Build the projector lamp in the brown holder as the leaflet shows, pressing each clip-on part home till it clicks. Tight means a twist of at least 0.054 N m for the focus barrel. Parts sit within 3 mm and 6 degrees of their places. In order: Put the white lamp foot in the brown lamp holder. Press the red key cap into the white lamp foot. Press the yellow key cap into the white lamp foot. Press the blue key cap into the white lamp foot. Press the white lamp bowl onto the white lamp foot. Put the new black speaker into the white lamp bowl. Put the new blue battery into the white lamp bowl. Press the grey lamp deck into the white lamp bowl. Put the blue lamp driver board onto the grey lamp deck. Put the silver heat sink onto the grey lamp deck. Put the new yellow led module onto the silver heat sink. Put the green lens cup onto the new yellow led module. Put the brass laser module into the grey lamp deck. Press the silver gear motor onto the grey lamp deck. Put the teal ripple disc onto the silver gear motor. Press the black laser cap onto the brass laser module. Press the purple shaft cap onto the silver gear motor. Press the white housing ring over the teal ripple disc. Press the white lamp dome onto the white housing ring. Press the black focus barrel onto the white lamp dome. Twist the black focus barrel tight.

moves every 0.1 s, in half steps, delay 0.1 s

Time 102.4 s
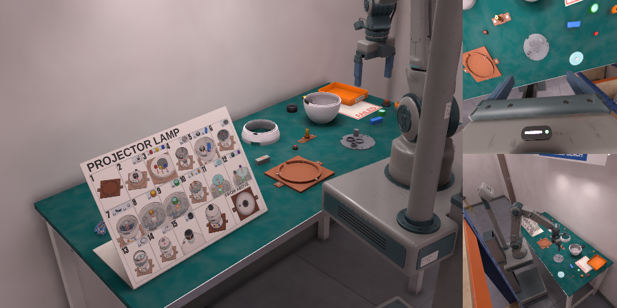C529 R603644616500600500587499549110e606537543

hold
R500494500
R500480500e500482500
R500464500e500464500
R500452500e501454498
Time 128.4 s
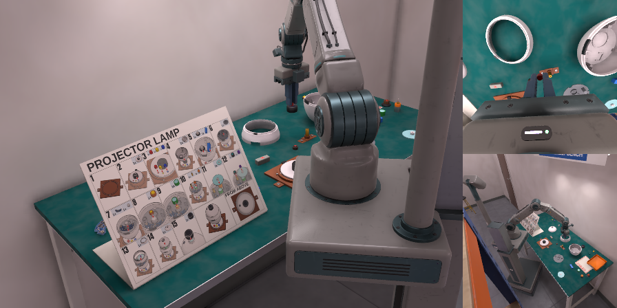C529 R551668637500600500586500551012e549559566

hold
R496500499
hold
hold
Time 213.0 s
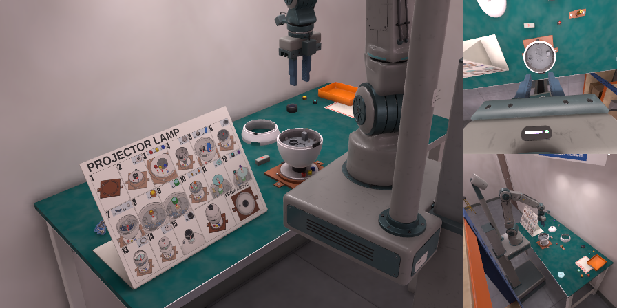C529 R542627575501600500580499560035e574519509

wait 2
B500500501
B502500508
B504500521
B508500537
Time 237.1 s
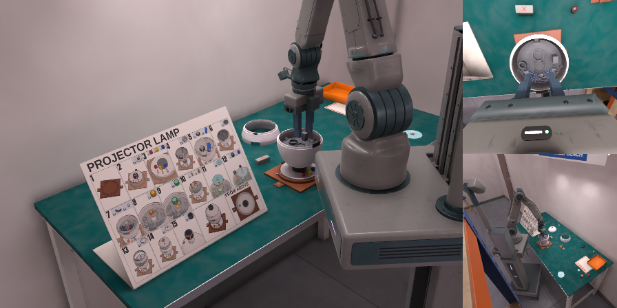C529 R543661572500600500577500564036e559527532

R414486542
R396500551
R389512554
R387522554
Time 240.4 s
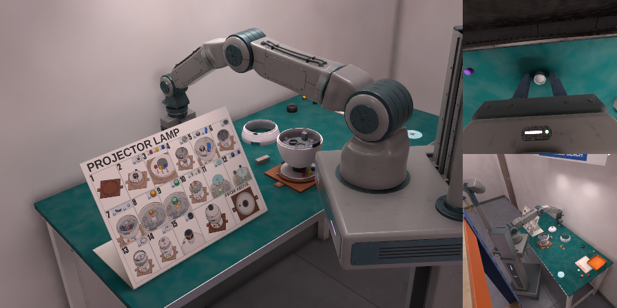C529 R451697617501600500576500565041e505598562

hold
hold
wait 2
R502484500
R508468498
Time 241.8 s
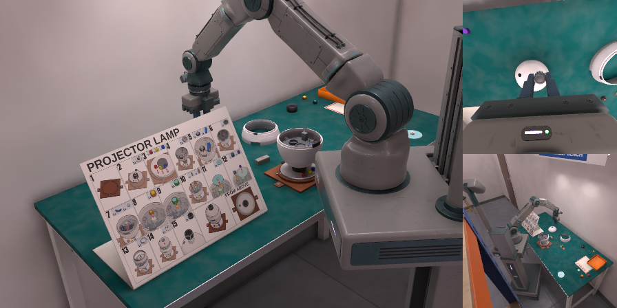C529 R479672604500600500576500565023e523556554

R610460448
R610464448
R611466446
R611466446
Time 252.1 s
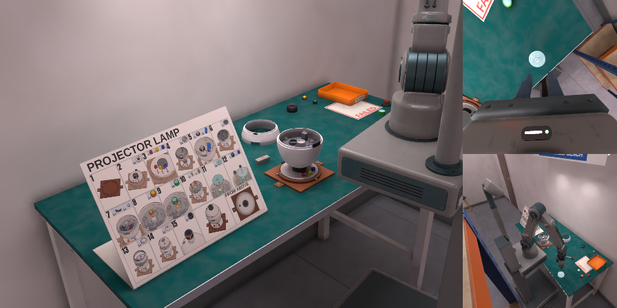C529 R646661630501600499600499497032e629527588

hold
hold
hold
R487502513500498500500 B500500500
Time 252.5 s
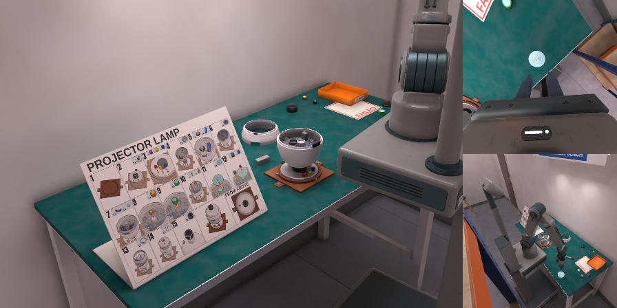C529 R646661630501600499600499497032e629527588

R472506529500494500500
R456512549500488500500
R442514566500484500500
R428518580500482500500
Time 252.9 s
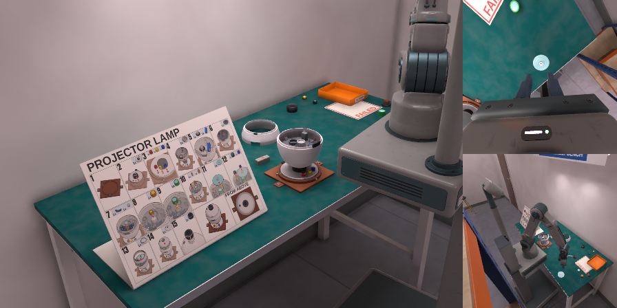C529 R638663639501600499600499504032e626529595

R415520590500480500500
R410522596500478500500
R410522599501478501500
R411522598501478501500
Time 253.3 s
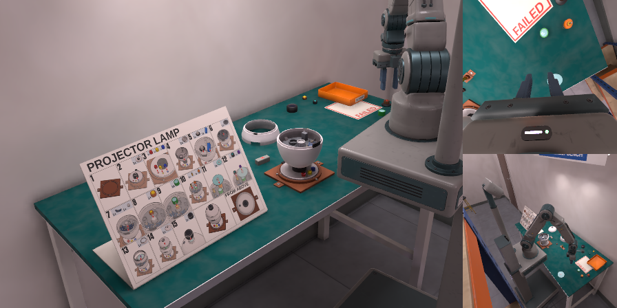C529 R622667656501600499598499517032e619537609

R411524598501478501500
R410526596501478501500
R410528596500478500500
R412530596500478500500
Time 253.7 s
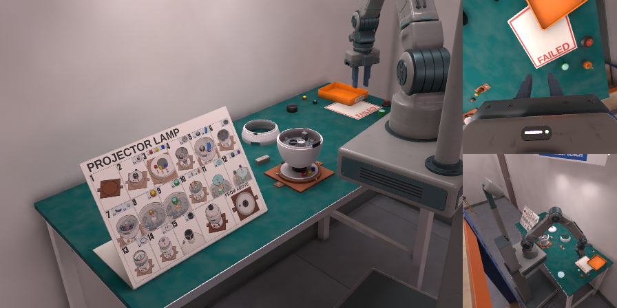C529 R603672677500600499594500533032e610549622

R412532596501478501500
R414536595501478501500
R415538593501478501500
R419540589501478501500
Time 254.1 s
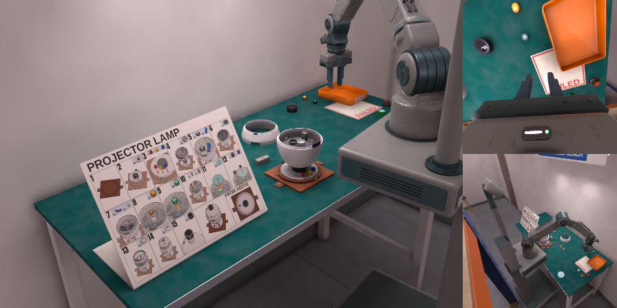C529 R585679697500600499588500548032e601567634

R425540580501480501500
R437536567503484500500
R449530556503488500500
R465520542501492501500
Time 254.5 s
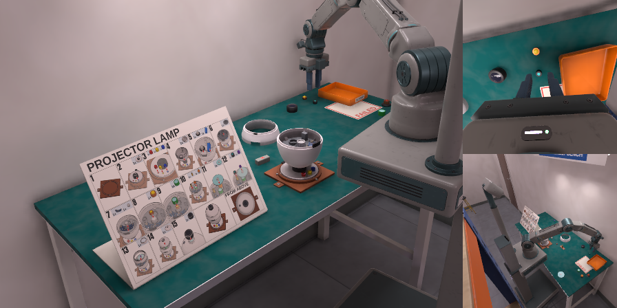C529 R570687713501600499581500559032e594587641

R478514529501494501500
R489508514
hold
hold
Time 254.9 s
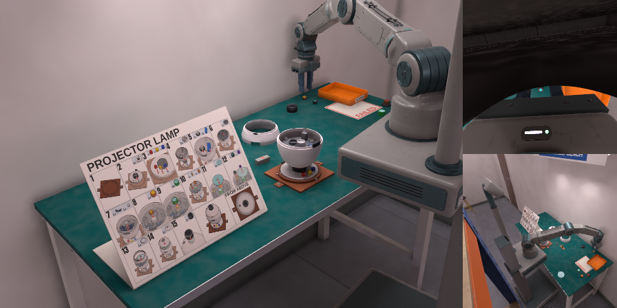C529 R566689718500600499579500561032e592594643

R501498501500500500500
hold
R500500500
hold
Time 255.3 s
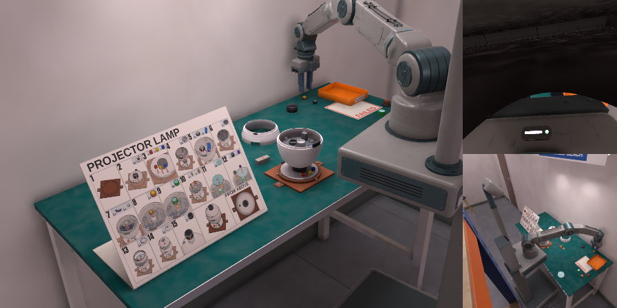C529 R566689718500600500579500561032e592594643

hold
hold
R499500499
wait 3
R499514501
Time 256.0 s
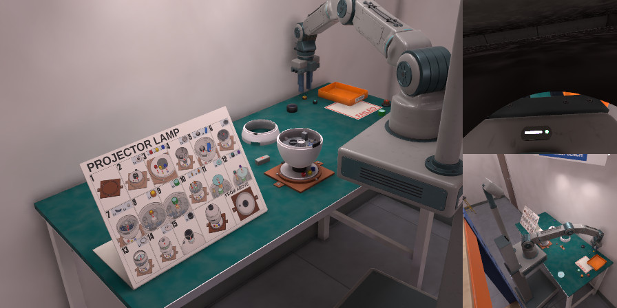C529 R566689718500600500579500561032e592594643

R499528504
R497536503501500499500
R499532501
R500522500
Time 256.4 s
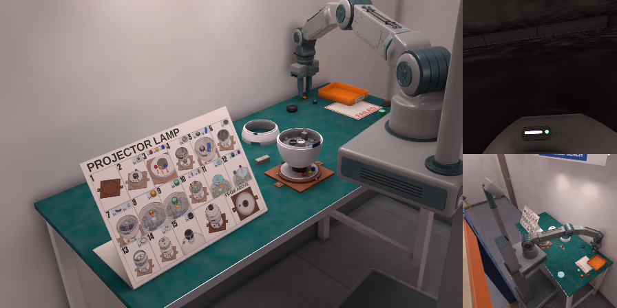C529 R565696718501600500579499561032e591599643

R503514500
hold
hold
R500500500
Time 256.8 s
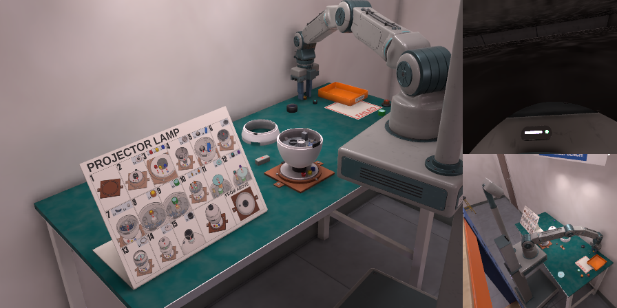C529 R566697719501600500579499561032e591601644

R499502501500500500468
hold
R499500499
hold
hold
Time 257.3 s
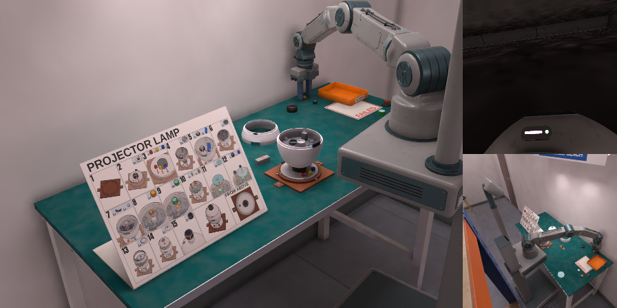C529 R565698719501600500579499561032e591601644

hold
R500500500
hold
hold
hold
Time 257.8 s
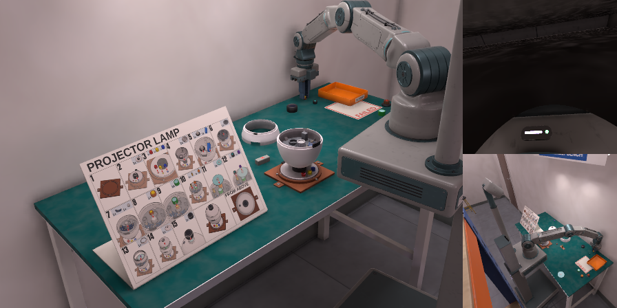C529 R565698719501600500579499561015e591601644

R500484497
R498466490
R495454468
R492454439
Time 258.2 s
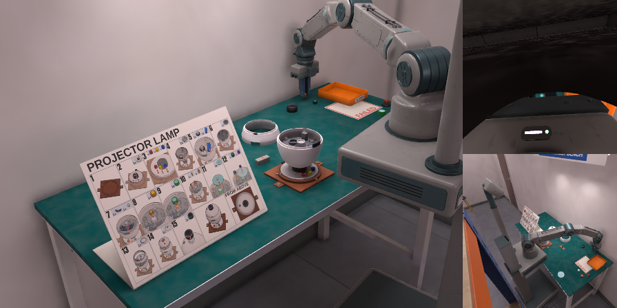C529 R565692716501600500579499561015e591593642

R486452408e505384463
R483452389e502380452
R481452376497498500500
R481456373
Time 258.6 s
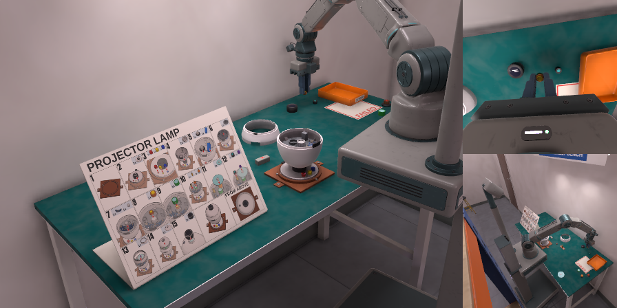C529 R562682694500600501578499562015e591568632

R480460372
R480462372499498499500
R478464370
R478468370
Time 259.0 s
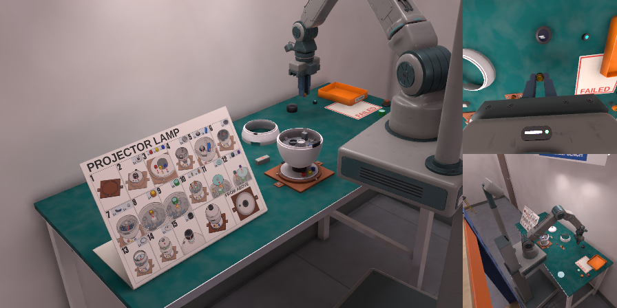C529 R557674667501600501578499563015e588550618

R480470369
R480470369
R478470370499498501500
R478472370
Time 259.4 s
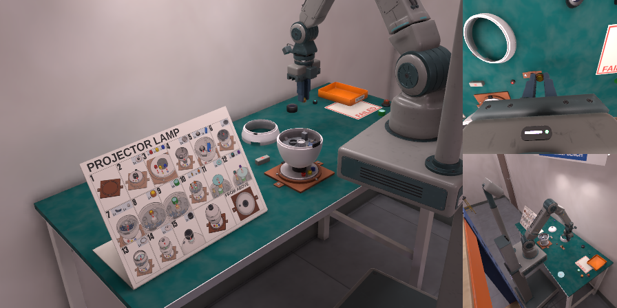C529 R553668639500600500577500563015e586538601

R480474369499498499500
R480476369
R478476370
R480476369
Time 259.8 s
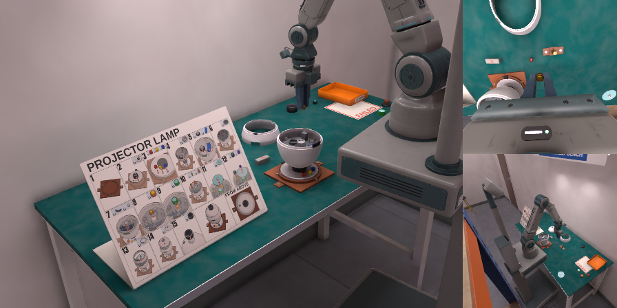C529 R549663612501600500577499564015e586529584

R480478369499498501500
R480480369
R481486376499498499500
R483494389499498499500
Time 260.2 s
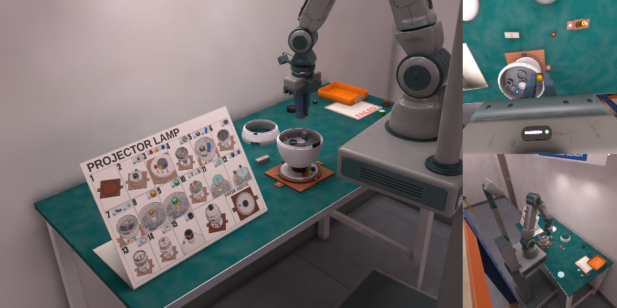C529 R545659585500600500576499565015e587525570

R486512420
R491530452
R497536480
R499532496
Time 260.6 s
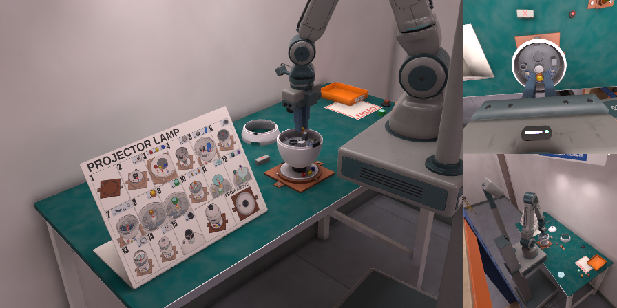C529 R543663573501600500576500565015e582526567

R500518500
hold
R500500500
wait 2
R500506503
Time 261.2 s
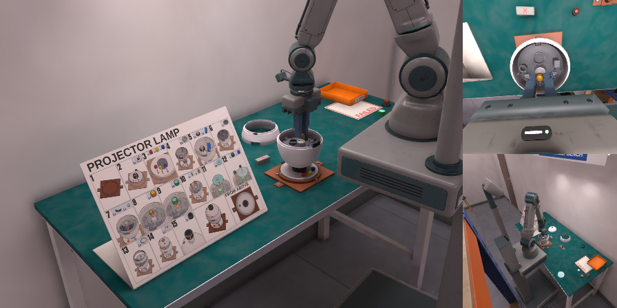C529 R543666573500600500576500565015e579527567

R499512504
R499514504
R499512501
R500514500
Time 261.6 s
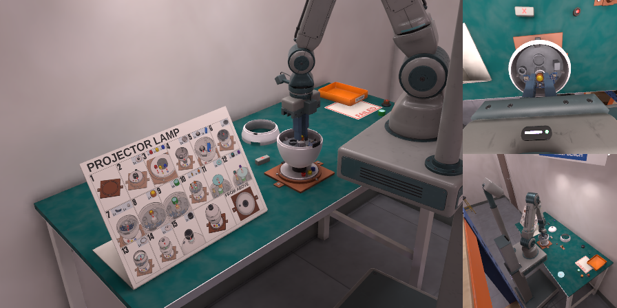C529 R542668573501600499576500565015e576529569

R500514500
hold
hold
R501502501
hold
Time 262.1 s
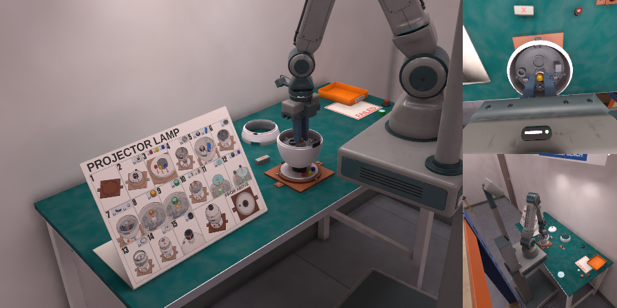C529 R542670573500600500576500565015e575530569

R500502500500500500510
R500502500500500500507
hold
hold
R500490500
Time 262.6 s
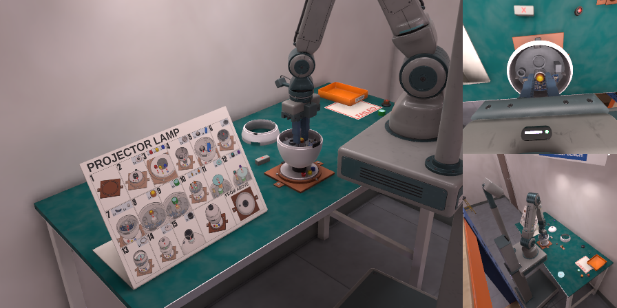C529 R542670573500600499576500565022e574530569

R500472500
R504456507
R513448515
R526458542500498500500
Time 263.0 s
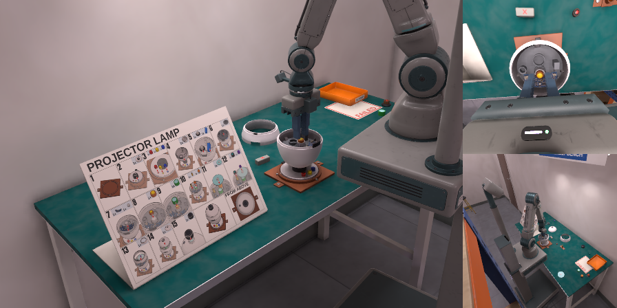C529 R543662575500600500576500565022e583526567

R542480580500496500500
R558500607500496500518
R568510614500496500500
R577516608500494500500
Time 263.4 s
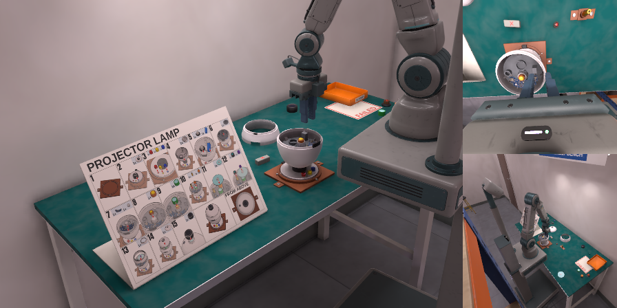C529 R554661594500600500574500568040e591525574

R584520601
R592524592501496499500
R600526583501496499500
R604528579501494499500e546516562
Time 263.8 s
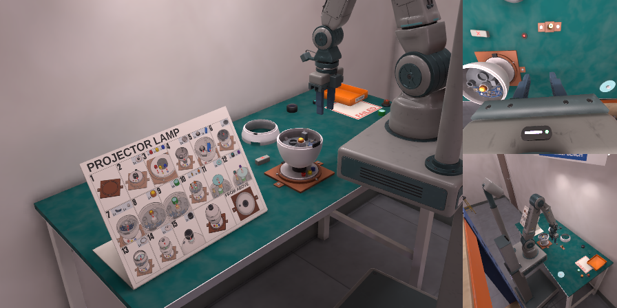C529 R571665611500600499572500570040e597527586

R602528582500494500500e552520564
R596528588500494500500e551524566
R590530591
R586532595501496499500
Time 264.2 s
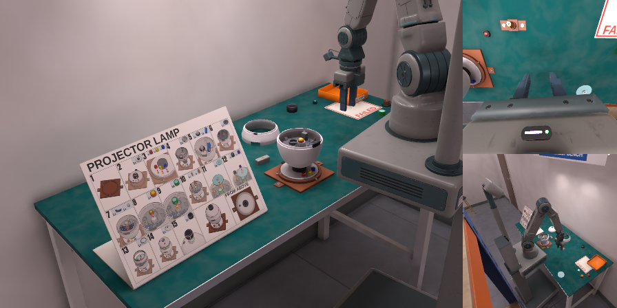C529 R594671631500600499569501573040e608532600

R585534596503494500500
R585536596
R585538593501496499500
R581540592500496500500
